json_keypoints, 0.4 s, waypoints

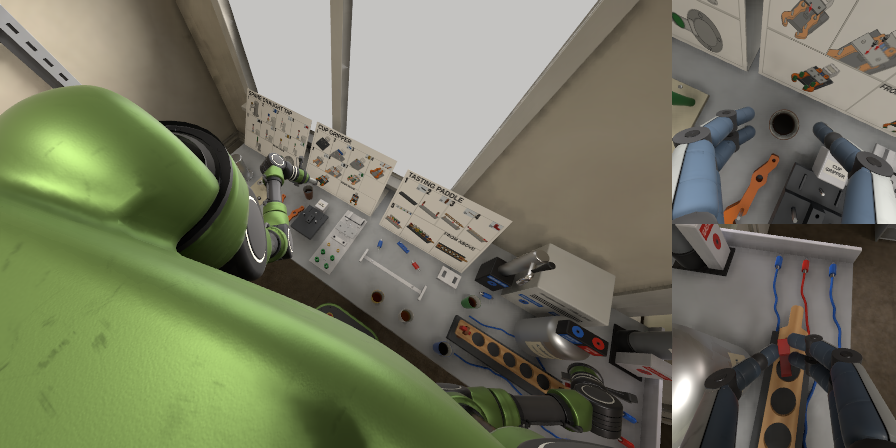R 387 -646 163, 9 -59 -80, -97 -24 6, 7, tips 0 -13 145, 12 12 146, -12 12 146. L 537 524 134, 43 16 -89, 34 -94 0, 64, tips 0 41 146, 12 -40 147, -12 -39 147. Base. Camera 84 36 990, 37 26 -89, 57 -82 0
{"right": {"points": [376.0, -575.4, 259.4, 400.5, -643.0, 162.3, 374.0, -649.5, 164.0], "thumb": [0.0, -12.6, 145.2], "index": [11.5, 12.1, 146.1], "middle": [-11.5, 11.5, 146.1]}, "left": {"points": [485.9, 505.3, 240.9, 551.4, 484.9, 134.0, 522.9, 563.5, 134.2], "thumb": [0.0, 41.1, 145.7], "index": [11.5, -39.9, 146.8], "middle": [-11.5, -39.4, 146.9]}, "base": [0.0, 0.0, 0.000]}

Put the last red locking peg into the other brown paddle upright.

{"right": {"points": [384.2, -649.0, 235.8, 383.6, -721.0, 139.2, 363.7, -719.8, 140.5], "thumb": [0.0, -6.3, 142.9], "index": [11.5, 5.4, 143.7], "middle": [-11.5, 5.7, 144.0]}, "left": {"points": [485.9, 505.1, 240.9, 551.5, 484.6, 133.9, 522.9, 563.6, 134.2], "thumb": [0.0, 41.4, 145.7], "middle": [-11.5, -39.5, 146.9]}, "base": [0.0, 0.2, 0.000]}
